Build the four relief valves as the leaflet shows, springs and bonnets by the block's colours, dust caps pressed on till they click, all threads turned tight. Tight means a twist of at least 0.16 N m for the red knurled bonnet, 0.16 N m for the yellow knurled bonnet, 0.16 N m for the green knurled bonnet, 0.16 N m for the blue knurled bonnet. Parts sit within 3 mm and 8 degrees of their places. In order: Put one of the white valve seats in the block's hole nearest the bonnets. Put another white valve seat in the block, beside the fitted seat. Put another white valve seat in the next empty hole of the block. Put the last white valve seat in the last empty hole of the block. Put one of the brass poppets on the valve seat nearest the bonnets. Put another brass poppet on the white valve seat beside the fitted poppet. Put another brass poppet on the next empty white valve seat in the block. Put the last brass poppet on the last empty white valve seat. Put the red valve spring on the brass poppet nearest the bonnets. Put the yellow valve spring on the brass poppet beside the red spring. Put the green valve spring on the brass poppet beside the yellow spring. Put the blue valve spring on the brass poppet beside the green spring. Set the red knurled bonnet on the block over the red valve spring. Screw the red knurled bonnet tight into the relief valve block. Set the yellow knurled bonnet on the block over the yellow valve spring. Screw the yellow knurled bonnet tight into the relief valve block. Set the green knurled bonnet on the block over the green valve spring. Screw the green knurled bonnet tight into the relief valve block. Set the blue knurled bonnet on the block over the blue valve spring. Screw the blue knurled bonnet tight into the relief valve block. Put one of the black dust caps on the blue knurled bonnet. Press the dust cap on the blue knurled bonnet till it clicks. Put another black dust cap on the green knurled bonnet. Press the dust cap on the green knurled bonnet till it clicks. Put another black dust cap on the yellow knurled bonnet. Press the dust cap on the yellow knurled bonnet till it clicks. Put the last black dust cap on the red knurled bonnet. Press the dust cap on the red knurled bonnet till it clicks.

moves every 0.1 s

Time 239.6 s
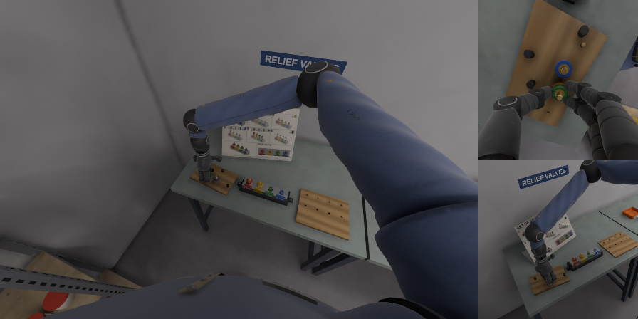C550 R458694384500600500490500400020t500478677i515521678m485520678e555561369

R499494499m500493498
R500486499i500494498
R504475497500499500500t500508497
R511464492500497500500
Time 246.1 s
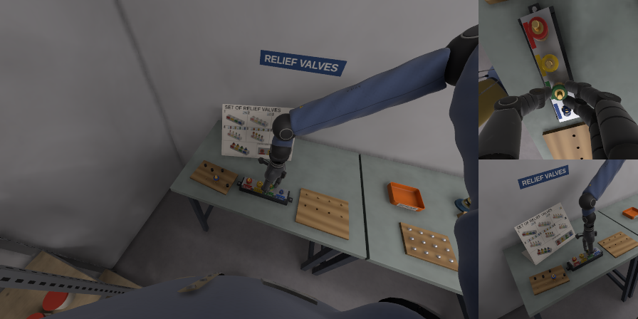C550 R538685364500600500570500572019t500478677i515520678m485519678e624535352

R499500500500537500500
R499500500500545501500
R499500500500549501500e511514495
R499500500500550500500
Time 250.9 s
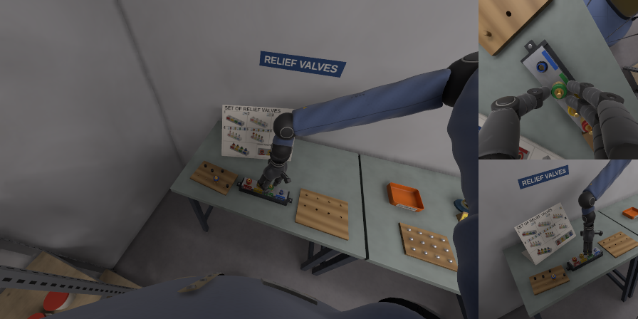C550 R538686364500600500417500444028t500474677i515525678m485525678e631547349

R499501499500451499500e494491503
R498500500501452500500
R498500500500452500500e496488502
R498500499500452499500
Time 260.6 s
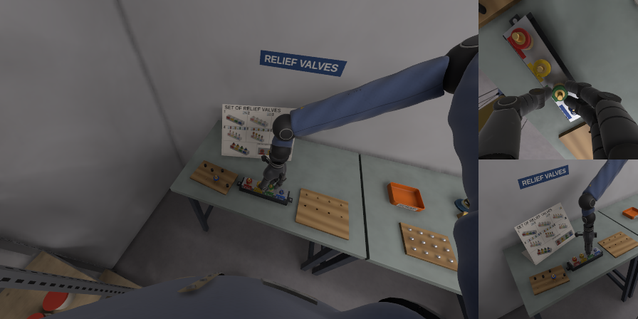C550 R537686364499600500589501546020t500478676i515520678m485521678e627540351

R500498499500549500500e508513496
R499499499500550500500
R499499499500550500500m500494498
R499498499500549500500
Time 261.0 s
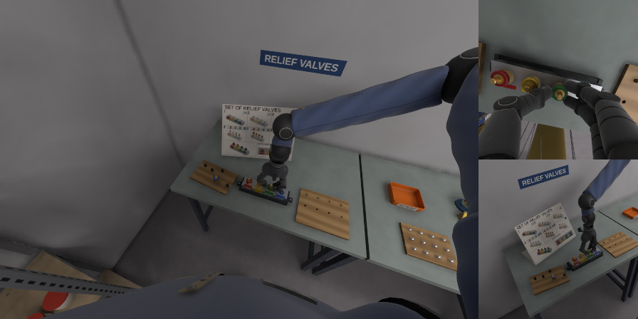C550 R537686364500600500597500474019t500478676i515520678m485520678e630546349

R500499499500549500500e505510497
R500499499500550500500
R499498499500550500500
R499499499500549500500
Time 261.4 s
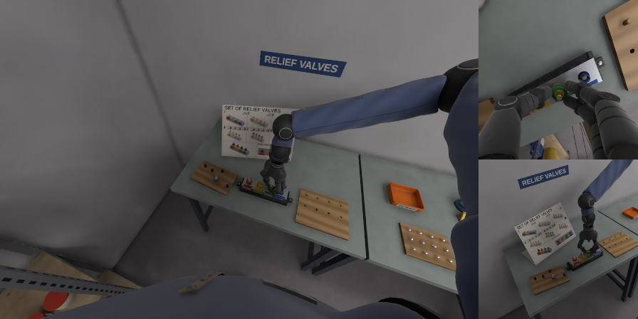C550 R538687364500600500554500416019t500478676i515520678m485520678e632551348

R500499498500549500500e507511496
R500498498500549501500
R499499498500549500500
R499499498500550500500e506511496
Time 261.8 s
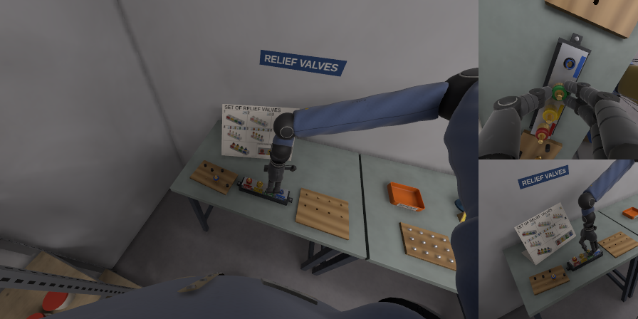C550 R538686364500600500485500401019t500478676i515519678m485520677e634556346

R499499498500550500500
R499499498500549500500
R499499498500549501500e506511495
R499498498500549501500
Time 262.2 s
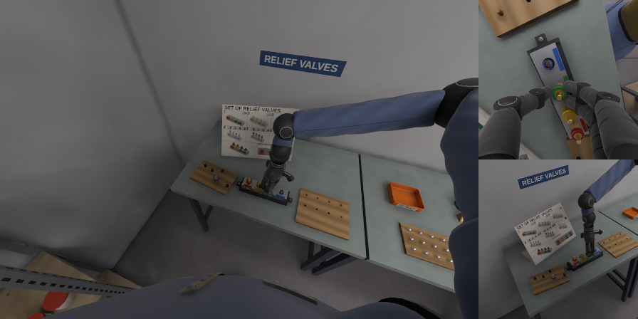C550 R538686364500600500423500437019t500478676i515519678m485520677e636560345

R499498498500543500500e502500499
R499499499500535500500e497487503
R498499499500522500500
hold
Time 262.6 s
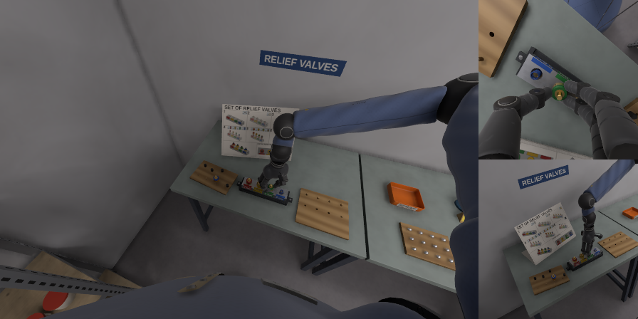C550 R538686364500600500401500483019t500478676i515519678m485520677e635557346

hold
R499497499t500508497i500495498m500496499
R499495499500497500500t500503499i500498499m500498500
R498495499500488500500t500499500i500501500m500501500
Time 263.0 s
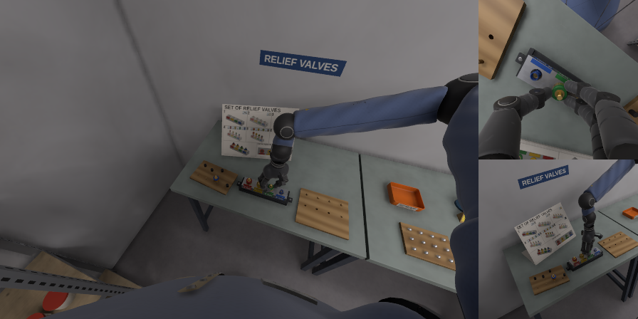C550 R538686364500600500402500483020t500478676i515520678m485521678e635557346

R498495500500477500500t500498500i500501500m500501500
R498497500500465500500t500497500i500503500m500503500e499491501
R499499500500456499500
R498500500501452499500m500501500
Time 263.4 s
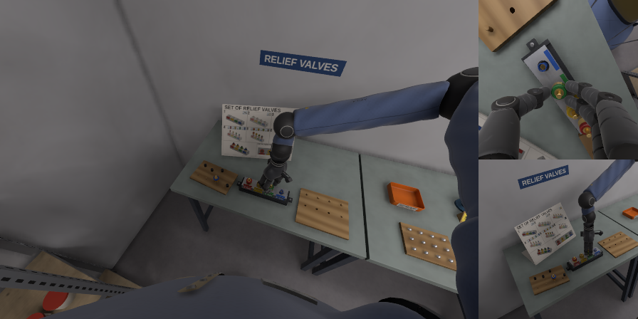C550 R538685364500600500421500439026t500475677i515523678m485523678e634554347

R498501499500451500500i500502500m500501500
R499501499500451500500e497488503
R499500499500451499500
R498498500501451499500
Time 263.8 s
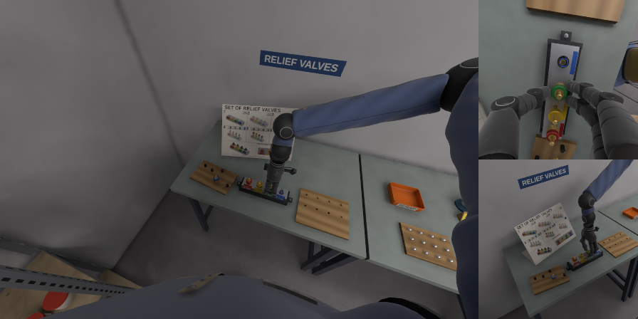C550 R538686364500600500481500402028t500474677i515524678m485524678e632549348

R498499499500451500500
R498498499500452500500e496487502
R498497499500451499500
R498495499500451499500
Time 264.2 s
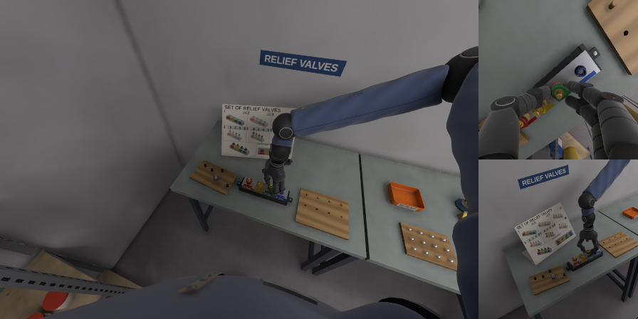C550 R537686364500600500551500414028t500474677i515524678m485524678e629544350

R499496498500451500500
R498498498500451500500e497489501
R499499498500451500500
R498498499500451499500e493487503
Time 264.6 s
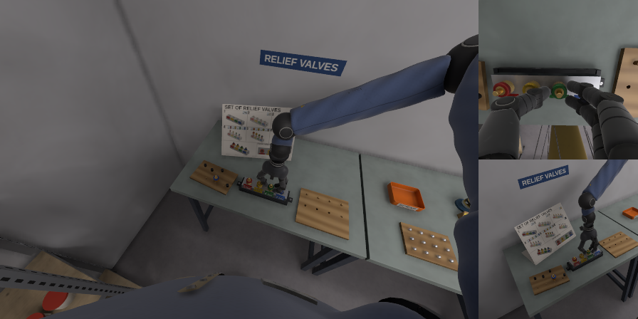C550 R537685364500600500595500470028t500474677i515524678m485524678e627539351

R499499498500451500500
R499500499500451500500e494488502
R499501498500451500500
R499500498501451499500
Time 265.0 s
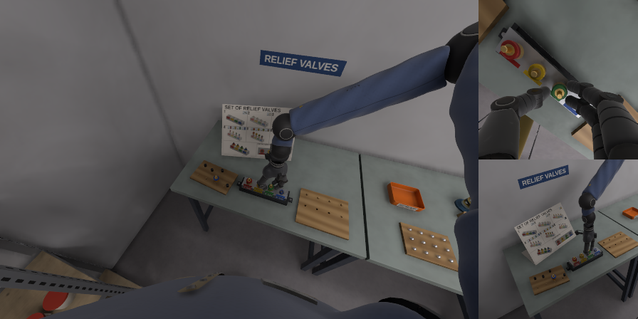C550 R537685364500600500591500541028t500474677i515524678m485524678e623533352

R500500498501453499500
R499499499500460500500e508507497
R499500499499470500500
R500500499500484500500
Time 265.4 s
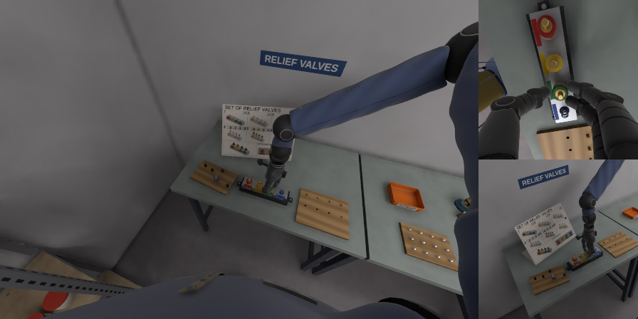C550 R538686363500600500553500585028t500474677i515524678m485524678e623534352

hold
hold
Rt500502500i500498500m500498500
R499499499500502500500t500505500i500495500m500495500
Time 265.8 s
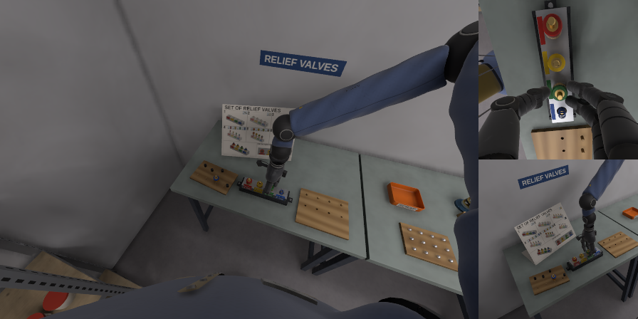C550 R538686364500600500550500587027t500474677i515524678m485524678e623534352

R499499499500503500500t500505500i500495500m500495500
R499499499500506500500t500505500i500495500m500499500
R499499499500516500500t500502499i500498499m500498499
R499499499500528500500t500506497i500496498m500495498
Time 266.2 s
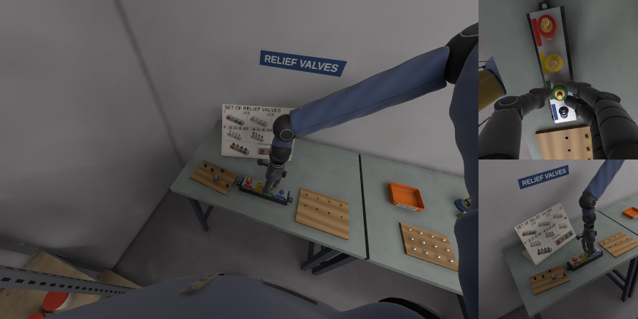C550 R538686364500600500560500580021t500478677i515521679m485522679e624535352

R499499500500539500500t500507497i500495498m500493498
R499499500500546500500
R499498500500549500500t500508497i500494498m500494498
R499498500500550500500t500509497m500494498e507512497
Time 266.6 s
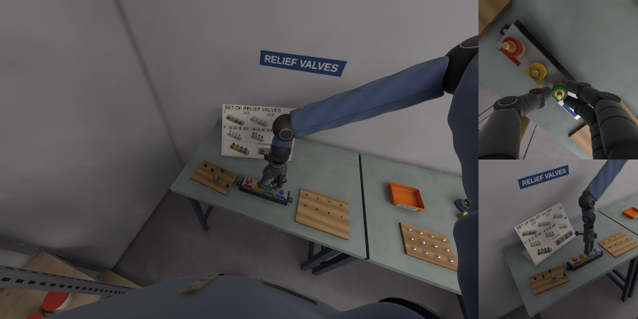C550 R537686364500600500596500529020t500478676i515520678m485521678e627541351

R499499500500550500500t500510497i500494498
R499499499500549500500m500494498
R499498499500549500500e509513495
R500498499500549500500
